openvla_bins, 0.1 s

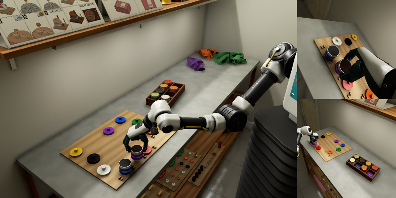R -52 220 1056, 1 87 50, -99 -4 9, 47, tips 15 15 124, 24 77 125, 6 77 125, -10 40 61, -21 39 56. Base. Camera 792, -1 -87 -50

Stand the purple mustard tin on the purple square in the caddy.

131 115 132 128 135 131 87 128 128 128 128 128 128 128 128 128 128 128 128 128 128 128 128 128 128
